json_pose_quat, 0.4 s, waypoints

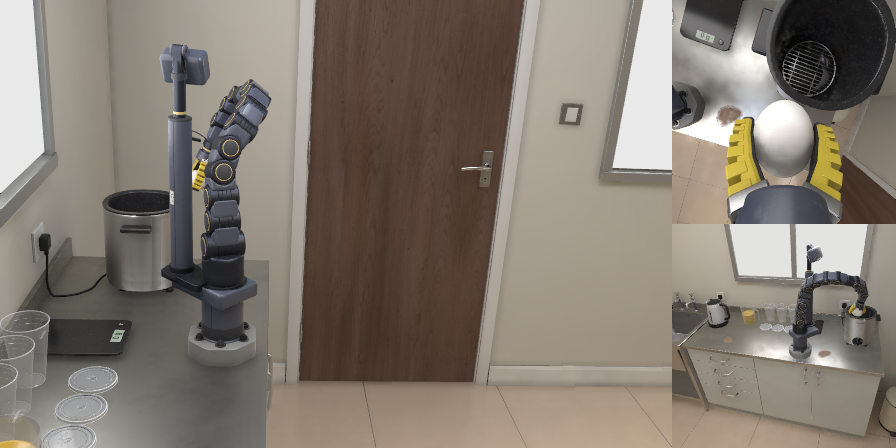R 181 319 314, -36 22 -91, 53 85 -1, 59. Camera -1114 -1253 953, 72 60 -35, 65 -76 6
{"arm": {"position": [0.181, 0.319, 0.314], "rotation": [0.210, -0.268, -0.939, -0.055], "gripper": 0.059}}

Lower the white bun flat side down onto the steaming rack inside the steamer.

{"arm": {"position": [0.102, 0.435, 0.290], "rotation": [0.211, -0.250, -0.943, -0.055], "gripper": 0.054}}
